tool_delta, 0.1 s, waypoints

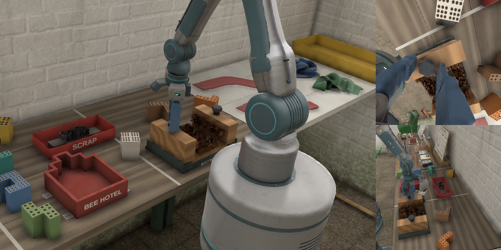R 27 710 1310, 1 100 0, -7 1 100, 48. Base. Camera 843, 5 48 88, 99 -11 0

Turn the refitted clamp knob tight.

R515494500500500414500 B500500500
